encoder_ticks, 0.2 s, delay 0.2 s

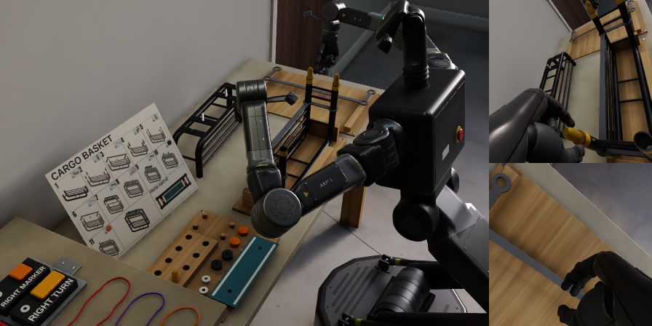R joints 100 57 -85 55 -79 93 -98, 575 -428 102, -9 77 -63, 7 -62 -78, 19, tips 15 30 124, 24 64 126, 6 64 125, -10 41 66, -21 39 59. L joints 80 74 -35 122 106 -82 -5, 411 258 253, 2 -3 -100, -59 80 -3, 15, tips 15 -26 124, 16 -68 126, 7 -44 66, -10 -42 59, -22 -41 54. Torso joints 152. Base. Camera -332 1403 1180, 45 -66 -60, -83 -56 0
3181,2693,1078,2675,1152,3108,936,19,15,30,124,24,64,126,6,64,125,-10,41,66,-21,39,59,2956,2893,1645,3433,3260,1115,1996,15,15,-26,124,16,-68,126,7,-44,66,-10,-42,59,-22,-41,54,152,0,0,2048

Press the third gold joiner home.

3181,2693,1078,2675,1152,3108,936,19,15,30,124,24,64,126,6,64,125,-10,41,66,-22,40,59,2999,2860,1647,3412,3262,1062,2018,16,15,-25,125,16,-69,126,6,-44,74,-10,-41,65,-21,-39,59,152,0,0,2048
